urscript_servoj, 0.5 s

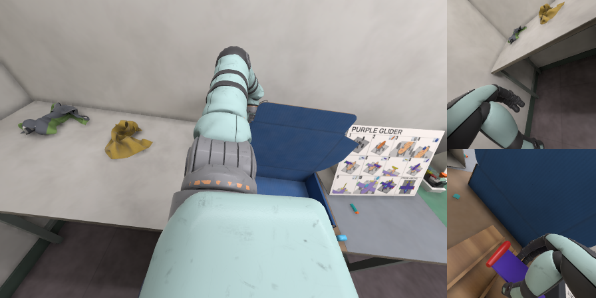R joints 9 106 -120 64 -15 99 -56, -84 -650 890, -1 1 -100, -5 100 1, 40, tips 13 11 104, 17 63 105, 3 64 105. L joints 68 76 -74 126 76 -50 43, 430 167 932, 0 1 -100, -70 71 1, 58, tips 12 -4 104, 18 -75 106, 3 -75 106. Torso joints 259. Base. Head -86 46. Camera 52 -83 1387, -3 -69 -72, -99 -7 11
servoj([0.1515, 1.8491, -2.0993, 1.1160, -0.2578, 1.7357, -0.9815]) # right
rq_move(130) # right
set_thumb([0.013, 0.011, 0.104]) # right
set_index([0.017, 0.063, 0.105]) # right
set_middle([0.003, 0.064, 0.105]) # right
servoj([1.1919, 1.3279, -1.2895, 2.2009, 1.3220, -0.8694, 0.7586]) # left
rq_move(70) # left
set_thumb([0.012, -0.004, 0.104]) # left
set_index([0.018, -0.075, 0.106]) # left
set_middle([0.003, -0.075, 0.106]) # left
set_torso([0.259])
set_base([0.000, 0.000, 0.0000])
set_head([-1.4990, 0.8039])

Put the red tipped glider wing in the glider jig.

servoj([0.3061, 2.1672, -1.8308, 1.4121, -0.6336, 1.6687, -0.6985]) # right
rq_move(175) # right
set_thumb([0.014, 0.022, 0.103]) # right
set_index([0.018, 0.056, 0.104]) # right
set_middle([0.003, 0.061, 0.104]) # right
servoj([1.1920, 1.3275, -1.2894, 2.2017, 1.3214, -0.8702, 0.7602]) # left
set_thumb([0.013, -0.003, 0.104]) # left
set_middle([0.004, -0.075, 0.106]) # left
set_base([0.000, 0.000, -0.0001])
set_head([-1.4976, 0.8039])
